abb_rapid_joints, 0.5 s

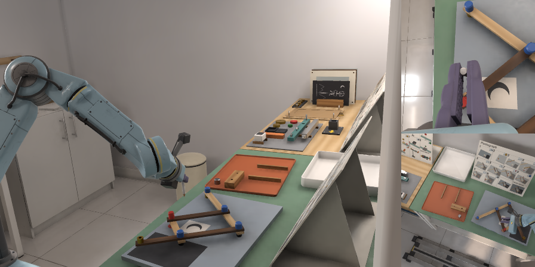R joints -80 35 -51 112 76 74 38, 381 464 144, -7 78 -62, 100 9 0, 6. Torso joints 416. Base. Camera 888 -374 559, -45 85 -28, 89 45 -7
MoveAbsJ [-79.8,35.0,-50.7,111.8,76.1,74.3,38.2], vmax, fine, tool0;
g_MoveTo 5.7;
Set_torso [416.3];
Set_base [0.0,0.0,0.0];

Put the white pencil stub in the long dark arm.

MoveAbsJ [-66.1,27.0,-47.5,122.8,57.0,85.4,17.7], vmax, fine, tool0;
g_MoveTo 0.2;
